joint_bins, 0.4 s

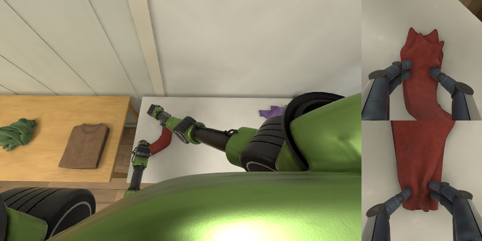R joints -30 34 32 -27 -96 -40, 524 -17 22, 0 0 -100, 27 96 0, 37, tips 0 -30 145, 12 23 146, -12 25 146. L joints -17 -24 102 -25 -45 -139, 350 174 23, -1 0 -100, 98 19 -1, 36, tips 0 25 146, 12 -27 147, -12 -29 147. Torso joints 771. Base. Camera 93 -15 955, 42 -12 -90, -26 -97 0

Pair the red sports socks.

128 128 127 128 129 128 99 128 129 128 128 130 128 128 128 128 129 128 128 128 129 127 98 128 129 128 128 127 128 128 128 128 128 128 128 128
